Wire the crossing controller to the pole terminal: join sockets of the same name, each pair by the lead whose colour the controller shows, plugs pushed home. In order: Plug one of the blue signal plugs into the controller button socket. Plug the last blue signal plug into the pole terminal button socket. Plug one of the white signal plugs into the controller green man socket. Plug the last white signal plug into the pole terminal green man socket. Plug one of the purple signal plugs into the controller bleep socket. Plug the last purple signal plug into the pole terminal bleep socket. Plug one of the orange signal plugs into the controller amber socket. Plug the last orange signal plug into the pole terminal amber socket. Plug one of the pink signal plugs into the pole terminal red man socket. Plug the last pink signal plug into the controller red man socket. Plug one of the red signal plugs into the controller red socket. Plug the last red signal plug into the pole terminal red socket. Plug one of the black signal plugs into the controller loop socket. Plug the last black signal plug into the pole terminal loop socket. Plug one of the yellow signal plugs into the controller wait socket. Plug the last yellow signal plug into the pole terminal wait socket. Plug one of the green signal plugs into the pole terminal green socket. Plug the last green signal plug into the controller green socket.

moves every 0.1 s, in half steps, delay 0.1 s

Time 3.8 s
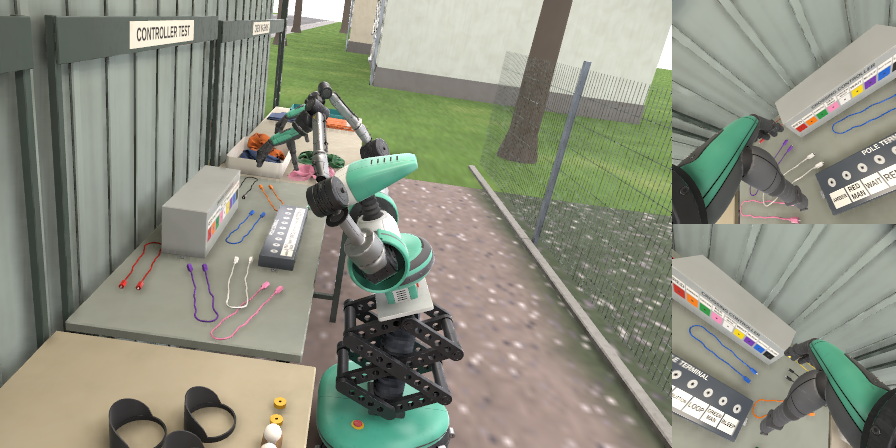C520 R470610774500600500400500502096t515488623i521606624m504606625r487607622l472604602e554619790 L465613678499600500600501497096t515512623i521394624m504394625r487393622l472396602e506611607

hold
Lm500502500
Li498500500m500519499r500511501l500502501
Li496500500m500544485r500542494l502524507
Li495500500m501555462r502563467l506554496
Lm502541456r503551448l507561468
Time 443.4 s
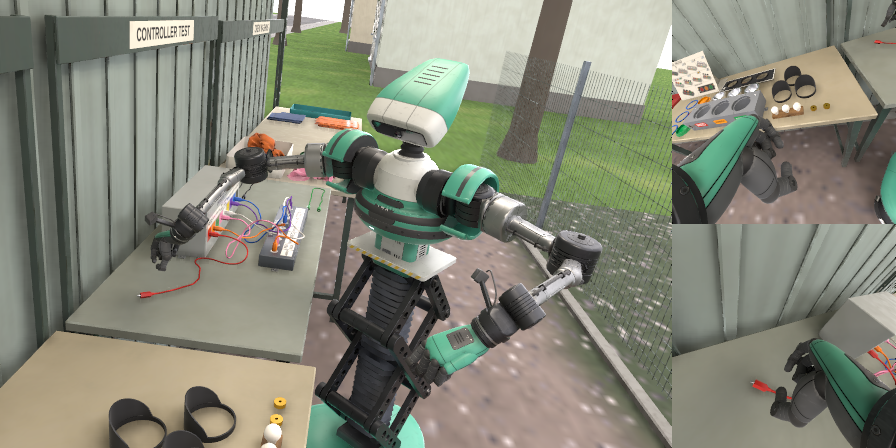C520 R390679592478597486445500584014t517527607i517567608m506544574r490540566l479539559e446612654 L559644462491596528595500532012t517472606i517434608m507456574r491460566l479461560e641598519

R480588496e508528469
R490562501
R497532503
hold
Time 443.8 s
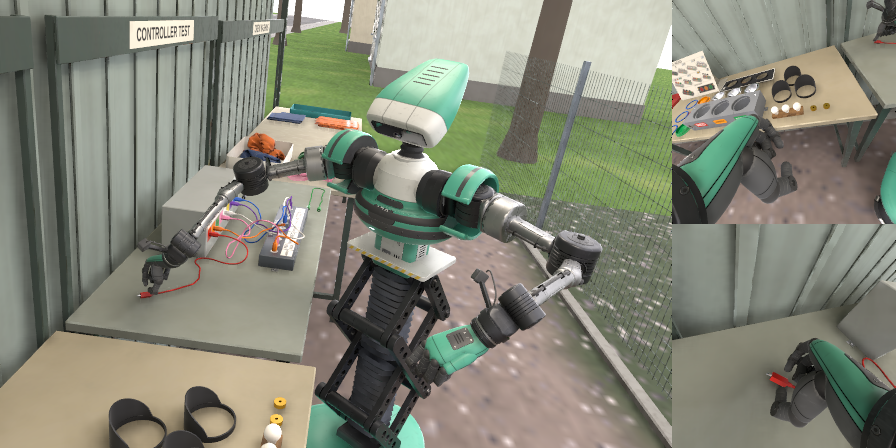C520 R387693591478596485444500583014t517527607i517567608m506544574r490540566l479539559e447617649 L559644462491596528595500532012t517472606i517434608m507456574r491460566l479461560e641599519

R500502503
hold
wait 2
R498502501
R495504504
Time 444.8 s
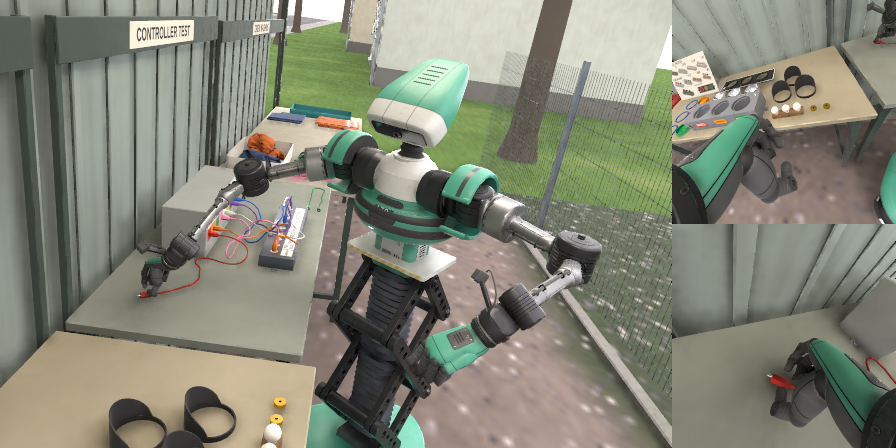C520 R386694593477596485444500583014t517527607i517567608m506544574r490540566l479539559e448618649 L559644462491596528595500532012t517472606i517434608m507456574r491460566l479461560e641599519

R495510504
R497510503
R498510501
R500510500
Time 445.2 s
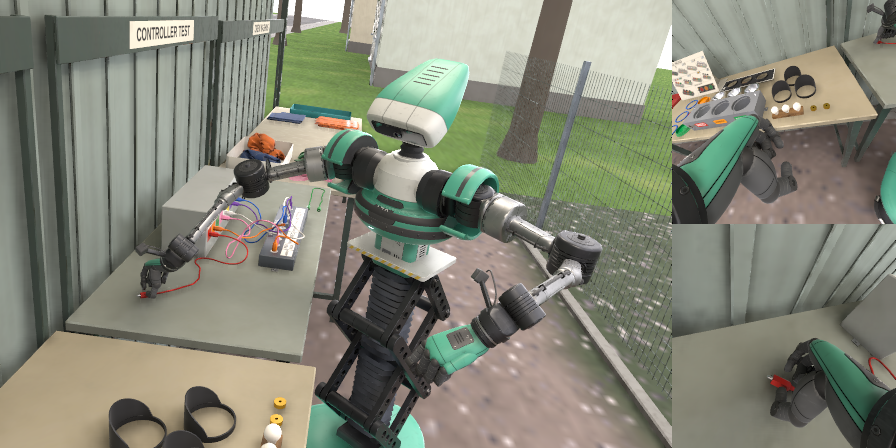C520 R385696593477596485445500583014t517527607i517567608m506544574r490540566l479539559e448619649 L559644462491596528595500532012t517472606i517434608m507456574r491460566l479461560e641599519

R500510500
R500510500
R500512500
R500512500
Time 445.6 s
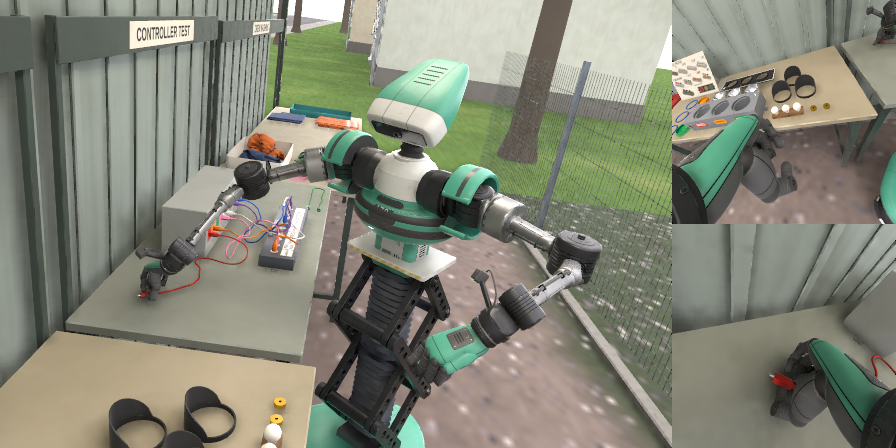C520 R385699593477596485445500584014t517527607i517567608m506544574r490540566l479539559e448620648 L559644462491596528595500532012t517472606i517434608m507456574r491460566l479461560e641599519

R501512502
R500500500
R500498500
hold
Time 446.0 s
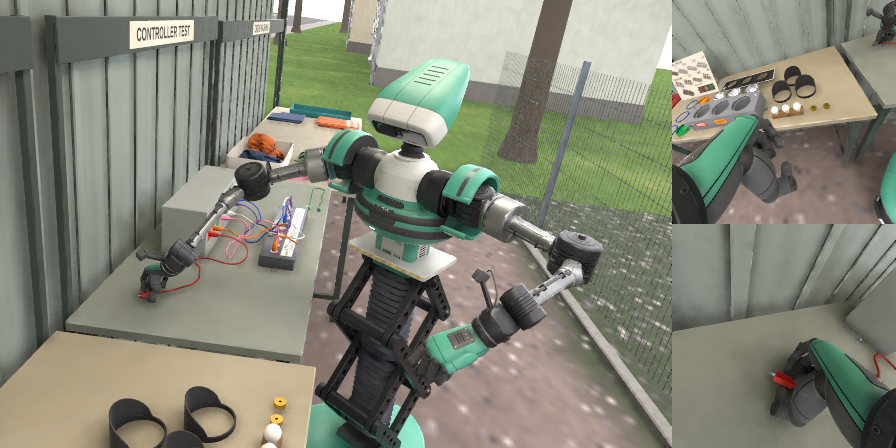C520 R385699593477596485445500583014t517527606i517567608m506544574r490540566l479539559e449620647 L559644462491596528595500532012t517472606i517434608m507456574r491460566l479461560e641599519

hold
hold
R501500502
Rt500503500i500496500
Rt500505500i500495500
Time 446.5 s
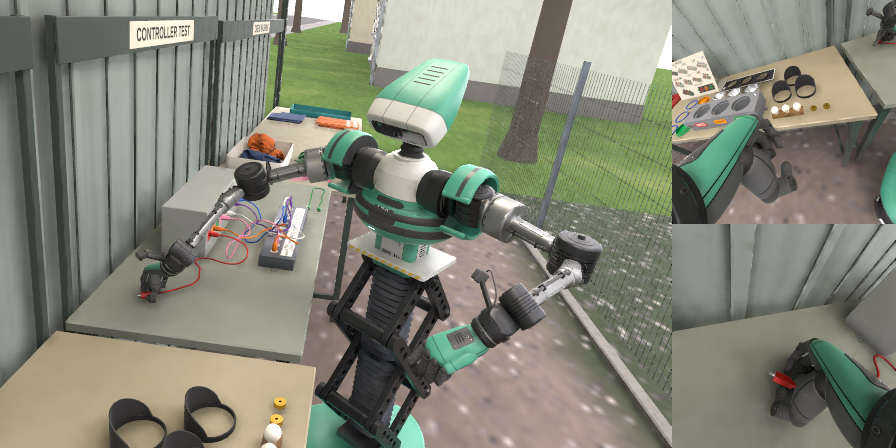C520 R385699593477596485445500583014t517527607i517567608m506544574r490540566l479539559e448620647 L559644462491596528595500532012t517472606i517434608m507456574r491460566l479461560e641599519

Ri500494500
Ri501494500
Ri501494500
Rt500499500i500499499
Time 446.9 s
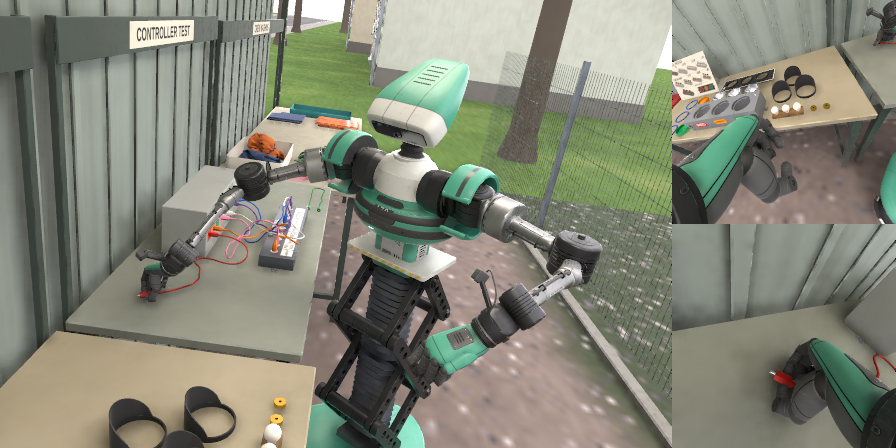C520 R385699593477596485445500583006t517531607i518561609m506544574r490540566l479539559e448620648 L559644462491596528595500532012t517472606i517434608m507456574r491460566l479461560e641599519

Rt501508496i502491494m500500499r500500499l500500499
Rt503518490i504483488m500500497r500500497l501500497
Rt504524485i505479485m500500497
Rt502519489i503484491m500500497r500500497l501501497
